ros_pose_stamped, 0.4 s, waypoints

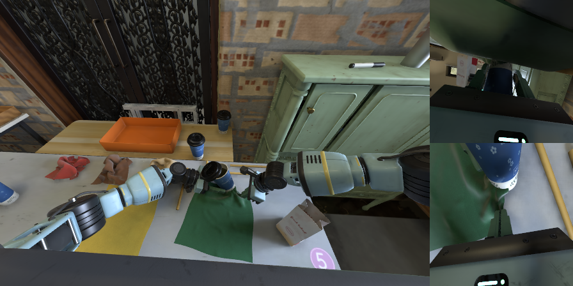R 452 -110 21, 8 36 -93, 98 -22 0, 2. L 488 -11 37, 0 -93 -36, 100 -1 1, 54. Base. Head 3 45. Camera 161 4 629, 71 4 -71, 5 -100 0
right_pose: {position: {x: 0.4522, y: -0.1104, z: 0.0214}, orientation: {x: -0.765, y: -0.615, z: -0.150, w: 0.117}}
right_gripper: {position: 0.0019}
left_pose: {position: {x: 0.4885, y: -0.0111, z: 0.0367}, orientation: {x: 0.586, y: 0.581, z: -0.399, w: 0.400}}
left_gripper: {position: 0.0541}
base: {forward: 0.0000, left: 0.0000, turn_left: 0.000}
head: {pan: 0.054, tilt: 0.786}

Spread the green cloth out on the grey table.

right_gripper: {position: 0.0179}
left_pose: {position: {x: 0.4885, y: -0.0111, z: 0.0369}, orientation: {x: 0.587, y: 0.581, z: -0.398, w: 0.400}}
left_gripper: {position: 0.0487}
base: {forward: -0.0001, left: 0.0000, turn_left: 0.000}
